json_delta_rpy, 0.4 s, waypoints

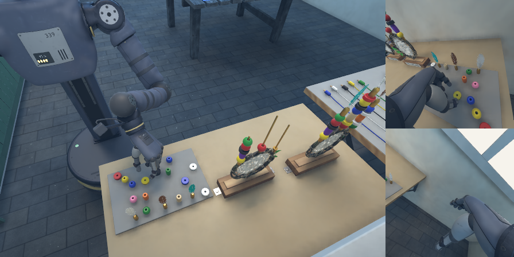R 540 -220 1035, 0 0 -100, 100 0 0, 96, tips 15 -12 123, 21 106 124, 4 106 125, -13 107 122, -28 104 102. L 578 171 781, 20 -28 -94, -80 -61 0, 21, tips 15 -22 125, 15 -72 126, 6 -43 74, -10 -40 66, -21 -39 60. Base. Camera 907 179 1362, -57 27 -77, 41 91 2

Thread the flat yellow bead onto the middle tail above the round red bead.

{"right": {"position": {"x": 0.1, "y": 0.0, "z": -0.1}, "thumb": {"thumb_x": 0.0, "thumb_y": 0.1, "thumb_z": 0.0}}, "left": {"position": {"x": 5.1, "y": -7.6, "z": -34.0}, "grip": 0.22, "thumb": {"thumb_x": 0.1, "thumb_y": 0.2, "thumb_z": 0.0}, "index": {"index_x": 0.0, "index_y": 0.1, "index_z": 0.0}, "middle": {"middle_x": 0.0, "middle_y": -0.1, "middle_z": 0.2}, "ring": {"ring_x": 0.0, "ring_y": 0.1, "ring_z": -0.2}, "little": {"little_x": 0.2, "little_y": -0.1, "little_z": 0.0}}, "base": {"forward": -0.1, "left": 0.0, "turn_left": 0.0}}
